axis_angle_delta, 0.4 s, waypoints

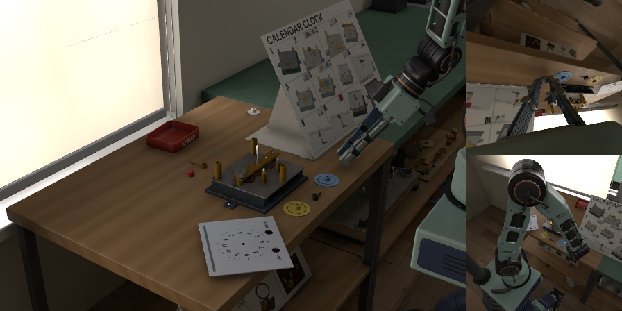R 357 -130 41, 48 35 -81, -58 81 0, 22. Base. Camera -146 1007 671, 51 -72 -46, -82 -58 0

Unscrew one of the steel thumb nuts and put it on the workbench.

position: -0.5 -0.6 -0.7; rotation: 0.57 -0.82 0.00 32.1; gripper: 0.0
base: 0.0 0.0 0.0
